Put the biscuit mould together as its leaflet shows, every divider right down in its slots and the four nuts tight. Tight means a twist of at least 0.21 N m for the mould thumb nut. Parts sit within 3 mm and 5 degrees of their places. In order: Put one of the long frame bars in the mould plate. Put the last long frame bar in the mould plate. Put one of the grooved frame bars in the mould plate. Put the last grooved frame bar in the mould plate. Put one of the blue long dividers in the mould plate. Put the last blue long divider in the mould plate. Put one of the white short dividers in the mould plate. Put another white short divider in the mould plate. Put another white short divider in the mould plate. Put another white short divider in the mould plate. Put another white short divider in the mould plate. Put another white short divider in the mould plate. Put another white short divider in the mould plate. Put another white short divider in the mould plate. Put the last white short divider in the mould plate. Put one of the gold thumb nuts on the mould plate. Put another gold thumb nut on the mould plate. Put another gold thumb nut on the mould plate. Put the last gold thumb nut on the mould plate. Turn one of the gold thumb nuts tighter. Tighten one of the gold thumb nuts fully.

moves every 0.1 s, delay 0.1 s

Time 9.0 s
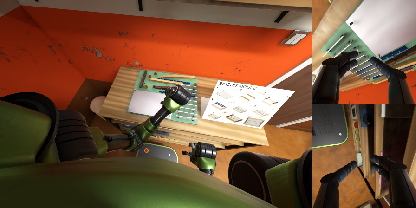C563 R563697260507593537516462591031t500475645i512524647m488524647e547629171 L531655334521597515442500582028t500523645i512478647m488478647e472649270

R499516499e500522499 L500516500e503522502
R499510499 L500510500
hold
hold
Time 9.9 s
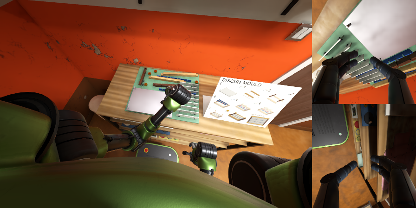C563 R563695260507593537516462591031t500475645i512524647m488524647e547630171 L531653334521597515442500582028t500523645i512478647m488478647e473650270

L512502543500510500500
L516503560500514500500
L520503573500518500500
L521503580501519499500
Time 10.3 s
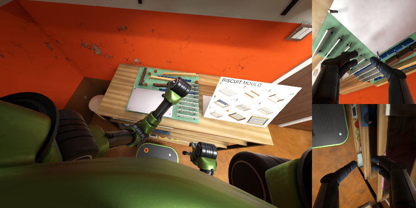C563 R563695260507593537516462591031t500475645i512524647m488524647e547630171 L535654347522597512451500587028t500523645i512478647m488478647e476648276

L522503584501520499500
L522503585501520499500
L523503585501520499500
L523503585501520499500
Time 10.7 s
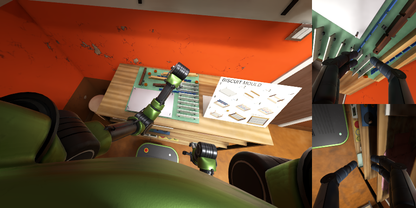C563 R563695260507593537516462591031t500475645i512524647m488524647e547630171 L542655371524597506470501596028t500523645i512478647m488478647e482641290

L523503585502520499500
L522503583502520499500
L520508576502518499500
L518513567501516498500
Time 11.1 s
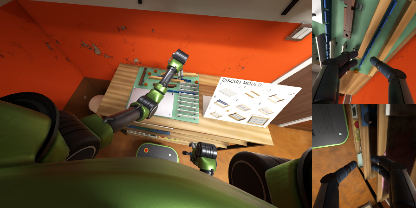C563 R563695260507593537516462591031t500475645i512524647m488524647e547630171 L549657397525597501491501600028t500523645i512478647m488478647e488626308

L513520548501511499500
L507524529
L502522512502503499500
hold
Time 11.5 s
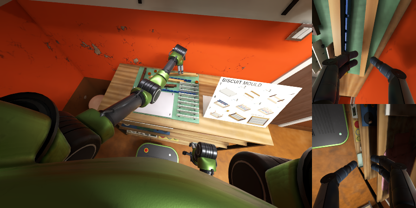C563 R563695260507593537516462591031t500475645i512524647m488524647e547630170 L553663412525597498503501600028t500523645i512478647m488478647e492609321

hold
hold
hold
hold
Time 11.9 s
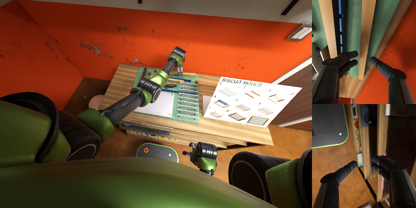C563 R563695260507593537516462591031t500475645i512524647m488524647e547630171 L553666413526597499504500600028t500523645i512478647m488478647e492608322

hold
hold
hold
L500498499
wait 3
L499506498
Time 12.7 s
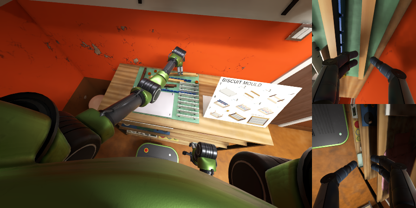C563 R563695260507593537516462591031t500475645i512524647m488524647e547630171 L553666413526597499504500600028t500523645i512478647m488478647e492608322

L498512497
L498517496
L498518497
L499513498
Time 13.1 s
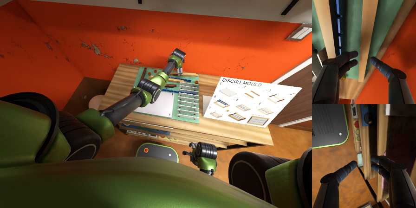C563 R563695260507593537516462591031t500475645i512524647m488524647e547630171 L553669412526597499504500600028t500523645i512478647m488478647e492608322

L499507499
hold
L499500499
hold
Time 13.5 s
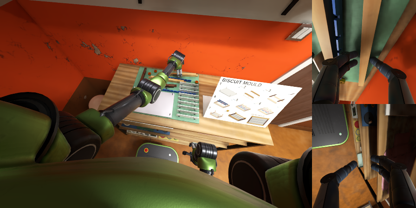C563 R563695260507593537516462591031t500475645i512524647m488524647e547630171 L553672412526597499504500600028t500523645i512478647m488478647e492608322

hold
Lt500495500i500506500m500506500
hold
Lt500495500i500506500m500506500
Lt500495500i500506500m500506500
Lt500499500i500503500m500503500
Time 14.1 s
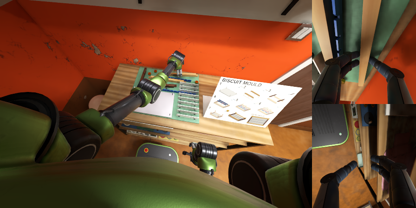C563 R563695260507593537516462591031t500475645i512524647m488524647e547630171 L553672412526597499504500600019t500519646i512483647m488483647e492608322

Lt500490496i500508497m500508497
Lt500480490i500515493m500515493
Lt500473486i500521490m500521490
L499493499
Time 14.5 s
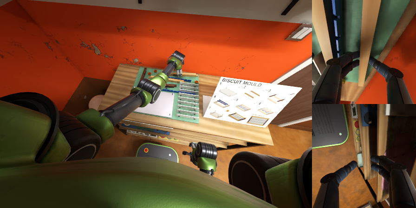C563 R563695260507593537516462591031t500475645i512524647m488524647e547630171 L553672412526597499504500600014t500516645i512485647m488485647e492608322

L499483499i500521490m500522490
L497469497
L492455494499500500500
L480454486499501500500
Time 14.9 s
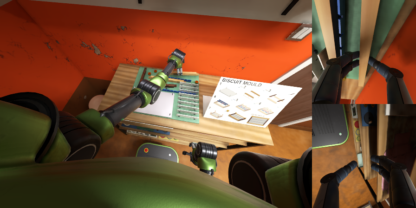C563 R563695260507593537516462591031t500475645i512524647m488524647e547630171 L553667412526597499504500600014t500516644i512485647m488485647e492609321

L463464473498503500500
L447479461498504500500
L437490453497505500500
L432496450497506500500
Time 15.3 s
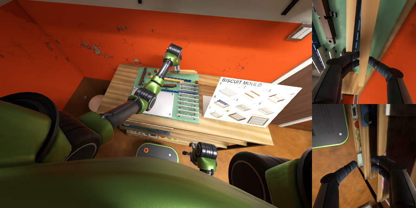C563 R563695260506593537516462591031t500475645i512524647m488524647e547630171 L542656404526597498506501600014t500516644i512485647m488485647e486620316

L431499449497506501500
L431500449497506501500
L432501449497506501500
L433501449497506501500
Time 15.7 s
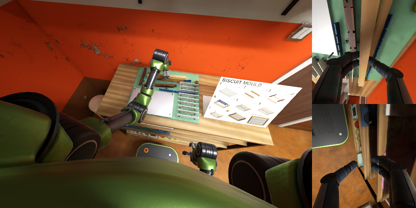C563 R563695260507593537516462591031t500475645i512524647m488524647e547630171 L522656389526597494512503599014t500516644i512485647m488485647e474635305

L435502451497506501500
L443504457497505500500
L455508467497504500500
L470510477
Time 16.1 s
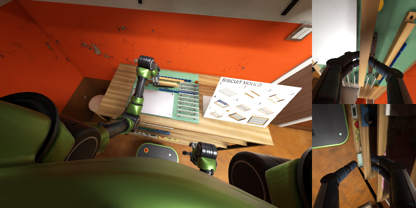C563 R563695260507593537516462591031t500475645i512524647m488524647e547630171 L503657375525596491517505598014t500516644i512485647m488485647e464644293

L483508487
L492504493
hold
L498500498
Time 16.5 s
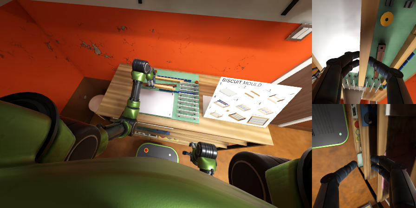C563 R563695260507593537516462591031t500475645i512524647m488524647e547630171 L497659371525596489519507598014t500516644i512485647m488485647e460647288

hold
Lt500476488i500522490
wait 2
L499500495
L498500491
L497500488
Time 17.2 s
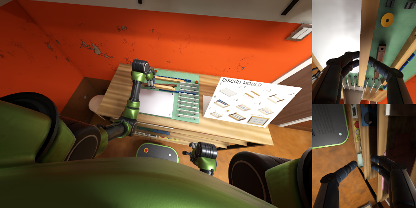C563 R563695260507593537516462591031t500475645i512524647m488524647e547630171 L497659371525596488519507598014t500516644i512485647m488485647e460647288

L497500488
L498499490
L499499492500499500500
L499500495
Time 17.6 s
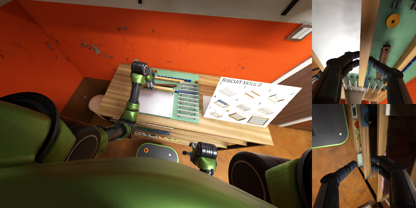C563 R563695260507593537516462591031t500475645i512524647m488524647e547630171 L496660367525596489519507598014t500516644i512485647m488485647e459649285

L499501496
L499502498
L499504498
L500505499
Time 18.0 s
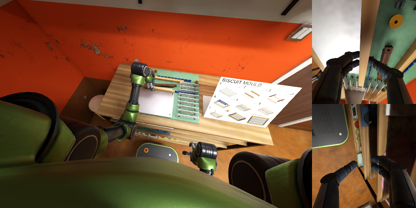C563 R563695260507593537516462591031t500475645i512524647m488524647e547630171 L496660366525596489518507598014t500516644i512485647m488485647e459649284

L500506499
L500504499
hold
hold
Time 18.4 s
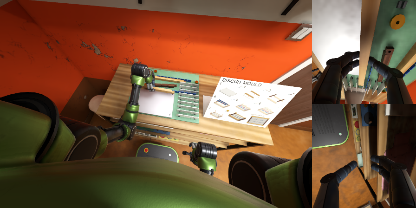C563 R563695260507593537516462591031t500475645i512524647m488524647e547630171 L496662366525596489518507598014t500516644i512485647m488485647e458649283

hold
L500500499
L500502499
L500503499
L500504499
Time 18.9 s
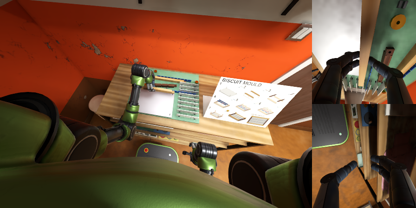C563 R563695260507593537516462591031t500475645i512524647m488524647e547630171 L496662366525596489518507598014t500516644i512485647m488485647e458649283

L500504499
L501503500t500477489m500523489
hold
hold
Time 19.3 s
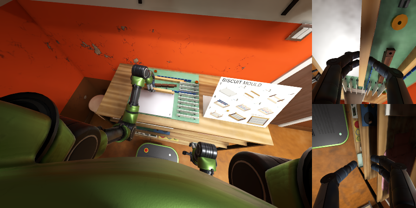C563 R563695260507593537516462591031t500475645i512524647m488524647e547630171 L496664366525596489518507598014t500516644i512485647m488485647e458650282

L499500499
L498500498
L497500497
L498500498
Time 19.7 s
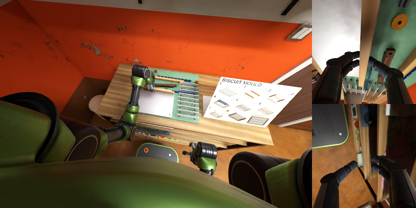C563 R563695260507593537516462591031t500475645i512524647m488524647e547630171 L496664366525596489518507598014t500516644i512485647m488485647e458650282

L500500499
L500501499
L500502499
L500502499
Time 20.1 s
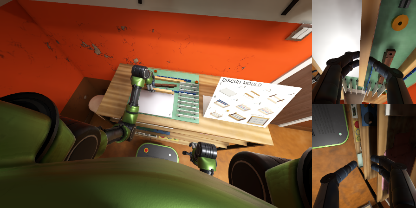C563 R563695260507593537516462591031t500475645i512524647m488524647e547630171 L496665366525596489518507598014t500516644i512485647m488485647e458650282

hold
hold
hold
hold
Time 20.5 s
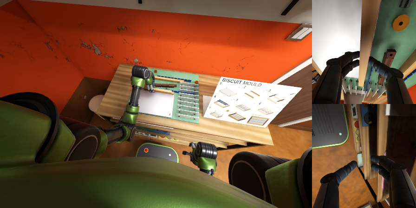C563 R563695260507593537516462591031t500475645i512524647m488524647e547630171 L496665366525596489518507598014t500516644i512485647m488485647e458650282

L500500499
L500502499
L500504499
L500505499
L500506500
L500506500
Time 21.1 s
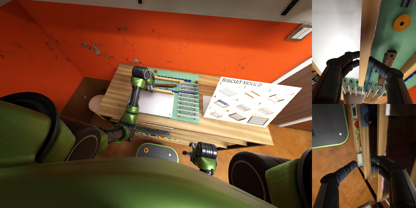C563 R563695260507593537516462591031t500475645i512524647m488524647e547630171 L496666366525596489518507598014t500516644i512485647m488485647e458650281

L500506500
L500505499
L499505499
L499505499
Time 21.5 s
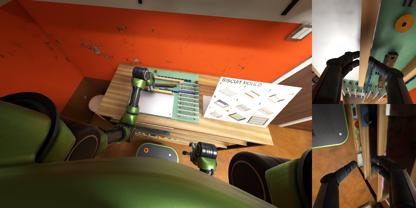C563 R563695260507593537516462591031t500475645i512524647m488524647e547630171 L496669366525596489518507598014t500516644i512485647m488485647e458650280

L499505499
hold
hold
hold
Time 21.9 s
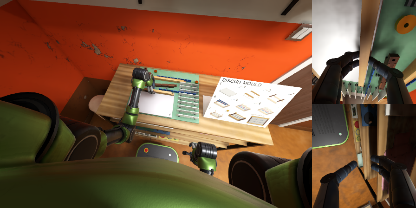C563 R563695260507593537516462591031t500475645i512524647m488524647e547630171 L496670366525596489518507598014t500516644i512485647m488485647e457651280

L500499500
hold
hold
hold
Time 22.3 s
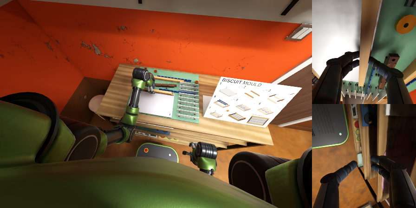C563 R563695260507593537516462591031t500475645i512524647m488524647e547630171 L496670366525596489518507598014t500516644i512485647m488485647e457650280

L500500499t500481492i500519491m500520491
Lt500492497i500508497m500509497
Lt500501500i500499500m500499500
Lt500502500i500498500m500498500
Lt500502500i500497500m500497500
Lt500503500i500497500m500497500
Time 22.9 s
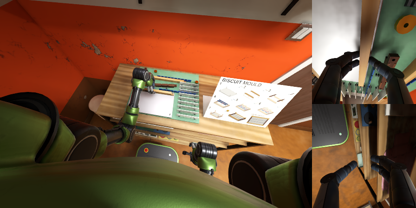C563 R563695260507593537516462591031t500475645i512524647m488524647e547630171 L496670366525596489518507598018t500518645i512483647m488483647e457650280

Lt500503500i500497500m500497500
Li500496500m500497500
hold
Lt500501501m500498500
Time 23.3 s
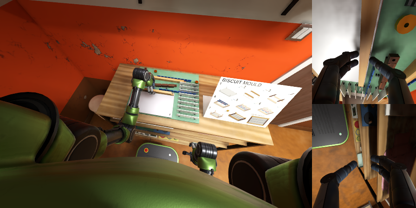C563 R563695260507593537516462591031t500475645i512524647m488524647e547630171 L496670366525596489518507598025t500521645i512479647m488479647e457651280

Lt500501501
L500495499
L500489499t500501500
L500481499
L500475500
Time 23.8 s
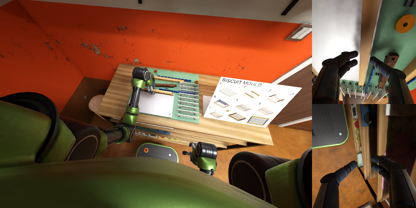C563 R563695260507593537516462591031t500475645i512524647m488524647e547630171 L496668366525596489518507598028t500523646i512478647m488478647e458650280

L509476511500500503500
L521483524500501507500
L537490542500501511500
L549493554500501515500
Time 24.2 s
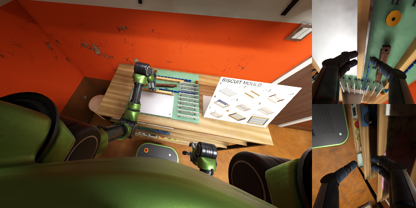C563 R563695260507593537516462591031t500475645i512524647m488524647e547630171 L500662370521597489518508598028t500523646i512478647m488478647e460648286

L555495561500501516500
L556498561500502517500
L545505549501502514500
L531513533501501510500
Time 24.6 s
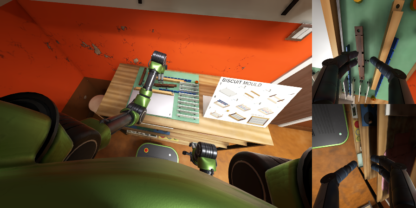C563 R563695260507593537516462591031t500475645i512524647m488524647e547630171 L515661388504599487518512598028t500523646i512478647m488478647e472637303

L517514518
hold
hold
L500502500
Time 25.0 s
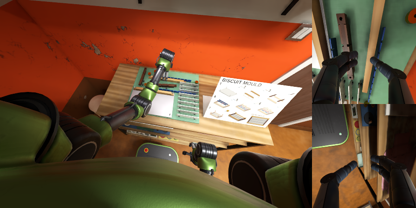C563 R563695260507593537516462591031t500475645i512524647m488524647e547630171 L521665395498599487518513598028t500523646i512478647m488478647e480629311

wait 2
Lt500498500i500503500m500502500
Lt500497499i500503499m500503499
Lt500498500i500502500m500502500
L499501500m500501500
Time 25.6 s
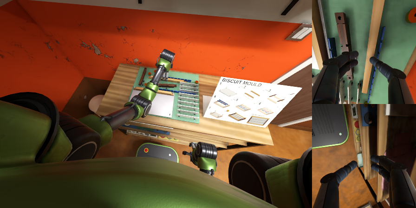C563 R563695260507593537516462591031t500475645i512524647m488524647e547630171 L521666395498599488518512598024t500521645i512480646m488480647e480629310

L499504500
L500506500
L500506500
L500505500500501500500
